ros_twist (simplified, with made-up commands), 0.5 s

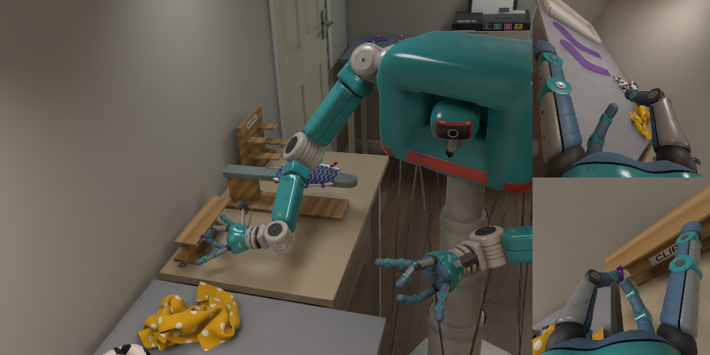R 527 -473 93, 42 -89 -16, -21 8 -97, 0, tips 0 -8 122, 91 0 113, 0 6 120, -91 0 113. L 535 159 245, 94 -34 -9, 8 -4 100, 18, tips 0 16 123, 95 0 110, 0 -16 123, -96 0 109. Base. Camera 1278 649 988, -58 -66 -48, -71 70 -10

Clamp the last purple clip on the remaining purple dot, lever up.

right_twist: {linear: {x: -0.011, y: 0.021, z: -0.001}, angular: {x: 0.00, y: 0.00, z: 0.00}}
right_gripper: {position: 0.000}
right_thumb: {thumb_x: 0.000, thumb_y: 0.000, thumb_z: 0.000}
right_index: {index_x: -0.010, index_y: 0.000, index_z: 0.009}
right_middle: {middle_x: 0.000, middle_y: 0.001, middle_z: 0.003}
right_ring: {ring_x: 0.013, ring_y: 0.000, ring_z: 0.008}
left_twist: {linear: {x: 0.000, y: 0.000, z: 0.000}, angular: {x: 0.00, y: 0.00, z: 0.00}}
left_gripper: {position: 0.018}
left_thumb: {thumb_x: 0.000, thumb_y: 0.000, thumb_z: 0.000}
left_index: {index_x: 0.000, index_y: 0.000, index_z: 0.000}
left_middle: {middle_x: 0.000, middle_y: 0.000, middle_z: 0.000}
left_ring: {ring_x: 0.000, ring_y: 0.000, ring_z: 0.000}
cmd_vel: {linear: {x: 0.000, y: 0.000}, angular: {z: 0.000}}
